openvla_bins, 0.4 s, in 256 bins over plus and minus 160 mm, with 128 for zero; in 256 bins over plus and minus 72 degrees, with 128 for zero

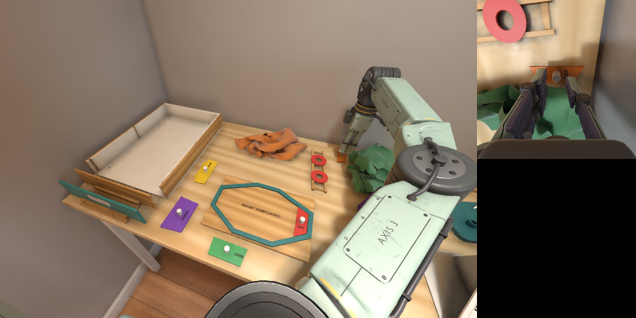R 405 -50 708, 0 72 70, 37 -65 67, 28. Base. Camera 508, 0 -72 -69

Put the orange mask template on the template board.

128 141 141 128 128 128 59 128 128 128
